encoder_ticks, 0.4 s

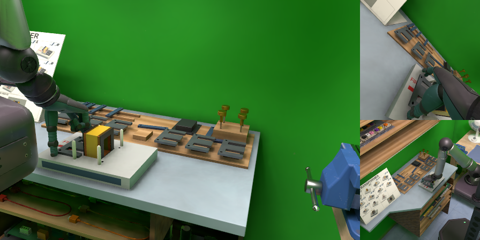R joints -33 47 -8 127 37 -29 -12, 437 113 43, -1 -15 -99, 100 1 -1, 96, tips 15 -7 124, 23 120 118, 4 115 124, -10 41 66, -21 39 60. Torso joints 826. Base. Camera -103 -341 361, 89 29 -34, 33 -94 6
1673,2587,1958,3491,2469,1720,1908,96,15,-7,124,23,120,118,4,115,124,-10,41,66,-21,39,60,826,0,0,2048

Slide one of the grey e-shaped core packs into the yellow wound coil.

1596,2593,1933,3472,2529,1739,1854,96,15,-7,124,23,120,118,3,115,123,-10,40,66,-21,39,60,826,0,0,2048
